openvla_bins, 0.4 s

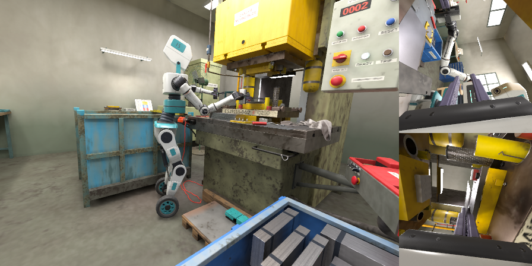R 494 -343 1621, 69 -9 72, -4 99 16, 2. L 158 -437 1788, -20 15 -97, 4 -99 -16, 36. Base. Camera 890, 4 -99 -16

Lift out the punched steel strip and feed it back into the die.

71 116 84 127 116 127 0 128 128 128 128 128 128 72 128 128 128
